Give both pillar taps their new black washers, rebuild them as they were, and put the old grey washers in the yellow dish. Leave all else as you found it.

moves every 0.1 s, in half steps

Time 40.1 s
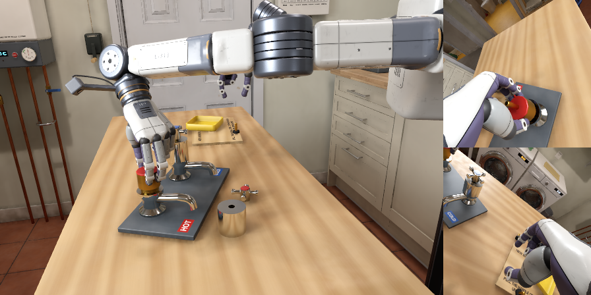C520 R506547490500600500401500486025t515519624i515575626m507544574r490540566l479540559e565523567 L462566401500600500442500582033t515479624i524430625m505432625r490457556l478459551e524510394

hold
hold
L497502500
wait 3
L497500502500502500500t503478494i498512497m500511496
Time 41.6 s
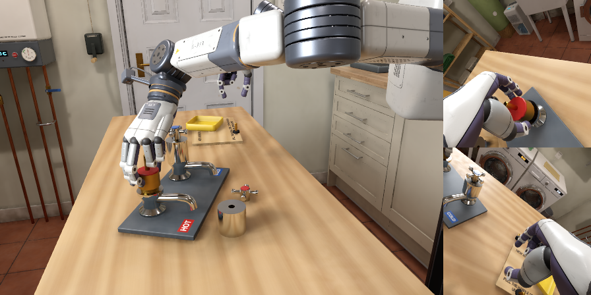C520 R506547490500600500401500486025t515519624i515575626m507544574r490540566l479540559e565523567 L462567401500600500549500587047t515485624i524422625m506422625r490459561l478461557e533503370

L503500500500630500500m500501500r500500502l501501504e567494399
L500500500500632500500
L500500500500630500500r500500502
L500500500501616502500r500500502e555506440
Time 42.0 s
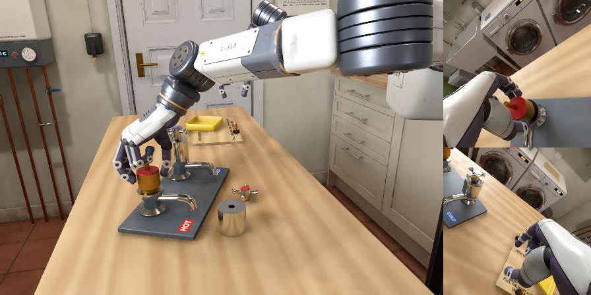C520 R506547490500600500401500486025t515519624i515575626m507544574r490540566l479540559e565523567 L462567401501600499598499519045t515483624i523423625m506423625r490459563l479461559e546503352

L500498500501602502500r500500502
L499498498501592502500r500500502
L498498497503586500500
L498500497502582499500
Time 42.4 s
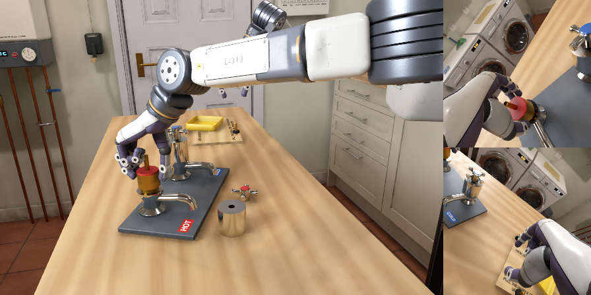C520 R506547490500600500401500486025t515519624i515575626m507544574r490540566l479540559e565523567 L462566401500600500591500459045t515483624i523423625m506423625r490459565l479461559e552505346

L497500500500580500500
L498500501500584500500e480540513
Re501494502 L498500501500590500500e471554525
Re501494502 L500502500500596500500e459564541
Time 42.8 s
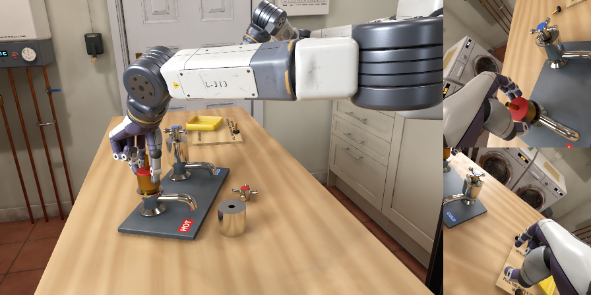C520 R506547490500600500401500486025t515519624i515575626m507544574r490540566l479540559e565522567 L462566401500600499556499417045t515483624i523423625m506423625r490459566l479461559e549512348

L500504500500610500500
L500502500500620500500
L500500503501614502500
L501500504500596500500
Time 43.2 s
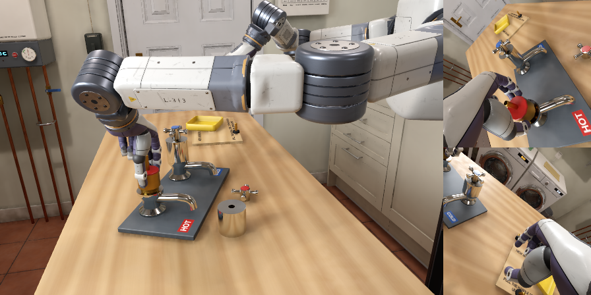C520 R506547490500600500401500486025t515519624i515575626m507544574r490540566l479540559e565522567 L462567401500600501486501401045t515483624i523423625m506423625r490459566l479461559e536519364

L501498502500558500500
L500496500
hold
hold
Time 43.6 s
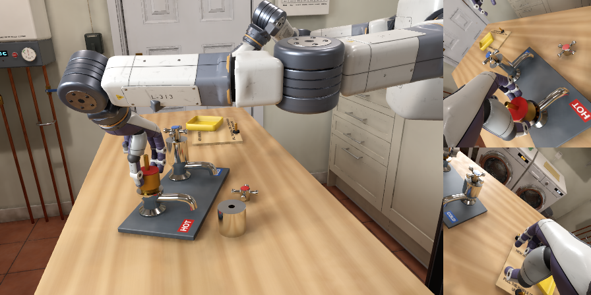C520 R506547490500600500401500486025t515519624i515575626m507544574r490540566l479540559e565522567 L462567401500600501468501405046t515484624i523423625m506423625r490459566l479461559e530518375

L499498498497500500500
hold
hold
hold
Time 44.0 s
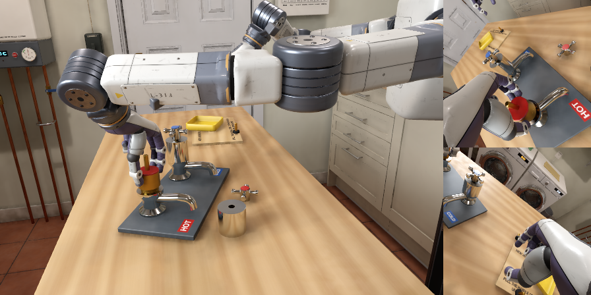C520 R506547491500600500401500486025t515519624i515575626m507544574r490540566l479540559e565522567 L462566401500600500468500405045t515483624i523423625m506423625r490459566l479461559e530517375

Lt500495500i500505500m500504500
L500500500500498500500
L500500500500496500500t500495500i500505500m500505500
L500500500500488500500t500501500i500505500m500504500
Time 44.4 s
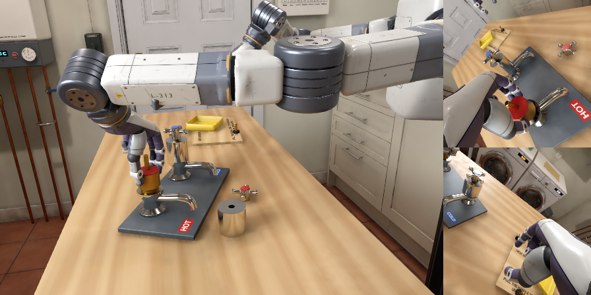C520 R506547490500600500401500486025t515519624i515575626m507544574r490540566l479540559e565522567 L462566401500600500470500405038t515481625i523428626m506428625r490459566l479461559e530517375

L500500500500464500500i500502500m500504500e528498444
L500500500500434500500i500500499m500505500
L500500497500404500500i500499500m500505500
L500500497501388502500t501494499i500504499m500501499
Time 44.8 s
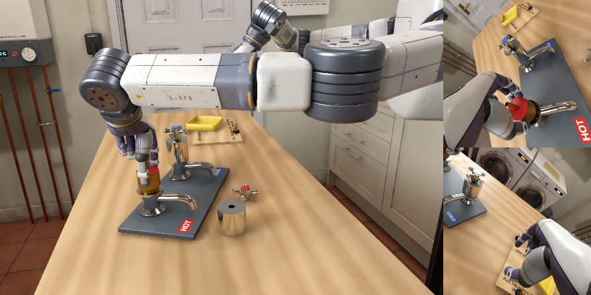C520 R506547490500600500401500486025t515519624i515575626m507544574r490540566l479540559e565522567 L462567401501600499515499401039t515483625i524428625m506430626r490459566l479461559e538518361

L500498497501386502500t501486498i499509499m500505498r500500498l500499498e575484408
L502500499501394502500t502479495i499512497m500510496r500500497l501500497
L500498500501402502500t502479495i498513497m499512496l501500497
L500498500501406502500t503479495i498513497r500500497l501500497
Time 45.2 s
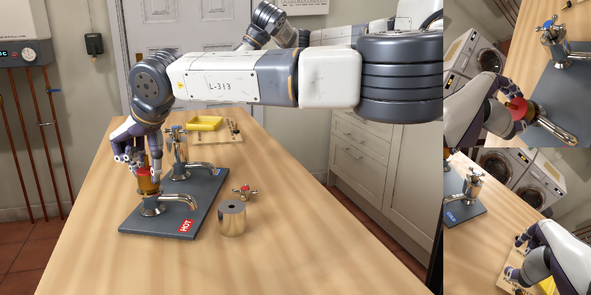C520 R506547490500600500401500486025t515519624i515575626m507544574r490540566l479540559e565522567 L462567401501600499574499433035t514480624i524430625m506430625r490459563l479461557e550515347

L500498500501410502500r500500497
L500498500501410502500m500512496l500500498
L500498500501408502500r500500497l500500498
L500498500498404501500
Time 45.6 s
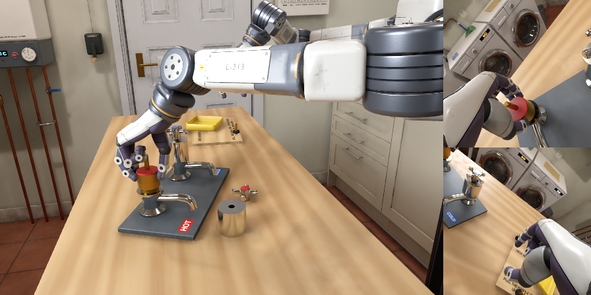C520 R506547490500600500401500486025t515519624i515575626m507544574r490540566l479540559e565522567 L462567401500600501599500487035t514479624i524430625m506430625r490460559l479461554e552513345

L501498502498398501500r500499497l500499498
L501498502499384498500
L501500502500374500500
L501498502499368498500r499499499l500499499e427496588
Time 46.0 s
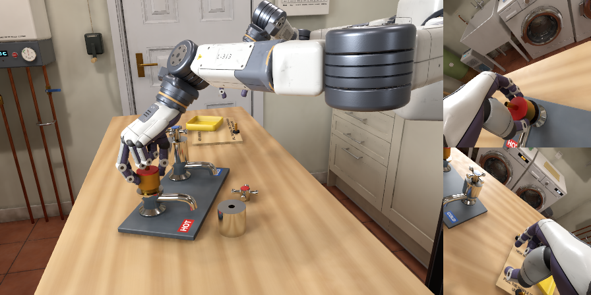C520 R506547490500600500401500486025t515519624i515575626m507544574r490540566l479540559e565522567 L462567400500600501580499560035t514479624i524430625m506430625r490459557l479460552e543513354

L500498503497368500500
L500498503499368498500
L501500504499368498500e440506613
L502502503499368496500e445484620
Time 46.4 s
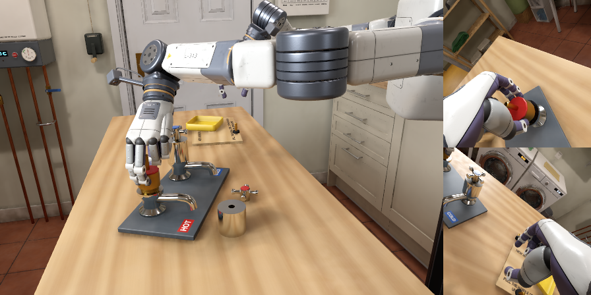C520 R506547490500600500401500486025t515519624i515575626m507544574r490540566l479540559e565522567 L462566400499600501506499600035t514480624i524430625m506430625r490458556l478459551e531514373

Re500496500 L501500504498376497500e456468621
Re500504500 L501500504499390498500e467476608
L499500506500420500500
L499500506502456499500e492500549
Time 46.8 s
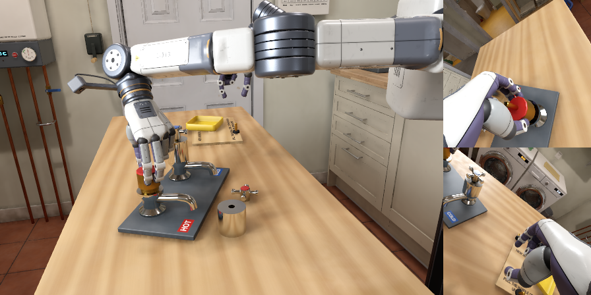C520 R506547490500600500401500486025t515519624i515575626m507544574r490540566l479540559e565523567 L462566400499600500444500583034t514479624i524430625m506430625r490458556l478459551e524510392

hold
hold
hold
L498500504500502500500t502483497i499510498m500509497r500499499
L498500504500510500500t501494499i499504499m500504499
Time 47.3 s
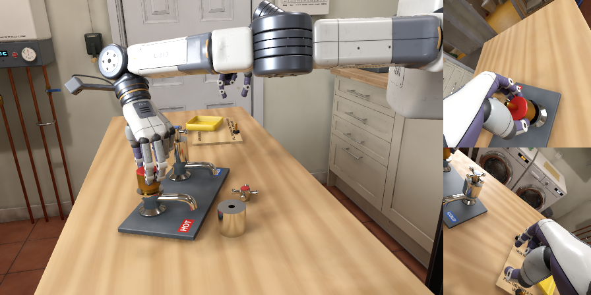C520 R506547490500600500401500486025t515519624i515575626m507544574r490540566l479540559e565522567 L462566400500600500442500581035t515479624i524430625m506430625r490458556l478459551e524510395

L498500504502536499500t500501500i500499500m500499500r500501500
L498500504502566499500t500503500i500497500m500497500r500501500
L500500503502598499500t499505500i500496500m500496500e524468416
L500498500500620500500
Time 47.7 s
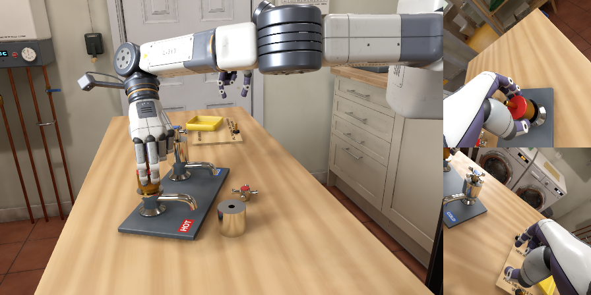C520 R506547490500600500401500486025t515519624i515575626m507544574r490540566l479540559e565522567 L461566401500600500476500597042t515482624i524426626m506425626r490458556l478459551e526507385

L502498499500630500500t500502500e546466392
L501498502500632500500
L501500502500632500500t500499500i500499500m500499500r500501504l501502502
L501502502500632500500r500501503l500502505e567496399
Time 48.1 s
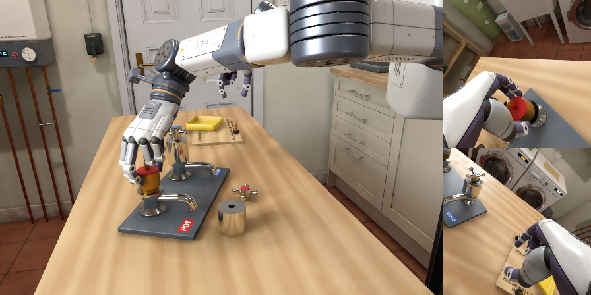C520 R506547490500600500401500486025t515519624i515575626m507544574r490540566l479540559e565522567 L462566401500600500559500581045t515484624i524424626m506424626r490459557l478459552e536502365

L501500502500630500500r500501507l500500504
L501500502500628500500l500500503
L502498499501614502500r500500504e555504440
L499500498503600500500m501500500r500500502l500500502
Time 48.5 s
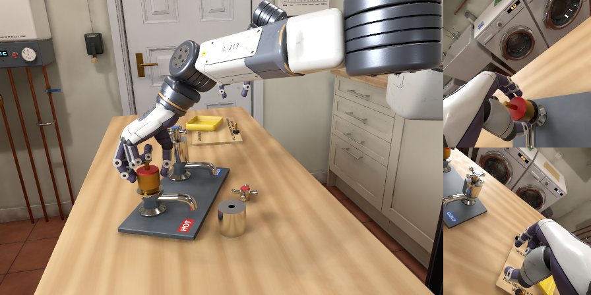C520 R506547490500600500401500486025t515519624i515575626m507544574r490540566l479540559e565523567 L462566401500600499600500510045t515483624i524423626m506423626r490460564l478461556e548503349

L497498500503588500500r500500502
L496500498501584502500l501500502
L499500498501582502500
L500500497500582500500
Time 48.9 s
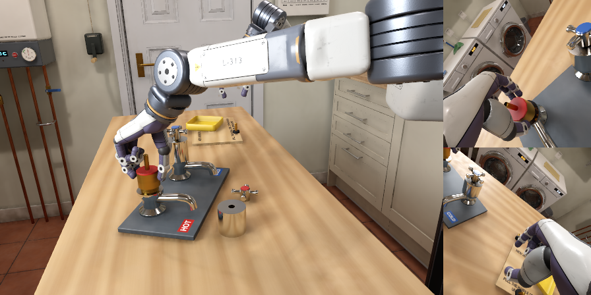C520 R506547490500600500401500486025t515519624i515575626m507544574r490540566l479540559e565523567 L462566401500600500589500455045t515483624i524423626m507423626r490460566l479461559e552505346

L499498498500584500500l500500501e481538512
Re501496502 L498500501500590500500e471554525
Re500498500 L498502501500594500500e459564541
L500504500500608500500
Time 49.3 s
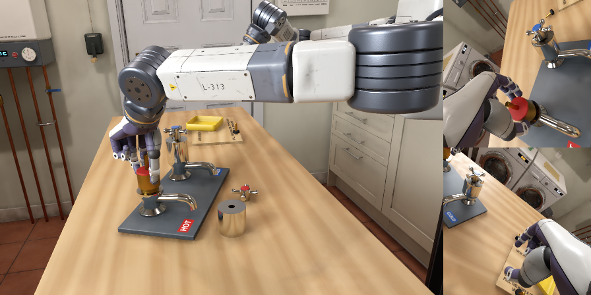C520 R506547490500600500401500486025t515519624i515575626m507544574r490540566l479540559e565522567 L462566401500600500550500413045t515483624i524423626m507424626r490460566l478461559e547514350

L500502500500620500500
L500500503501616502500
L501498504500598500500
L501498502500560500500
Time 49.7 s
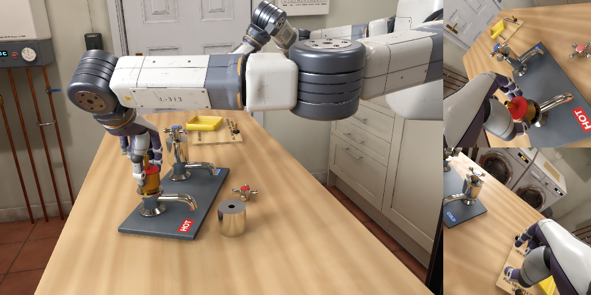C520 R506547490500600500401500486025t515519624i515575626m507544574r490540566l479540559e565522567 L462567401500600501480501402045t515483624i524423626m507423626r490460566l478461559e533518370

L500496500497528500500
hold
hold
hold
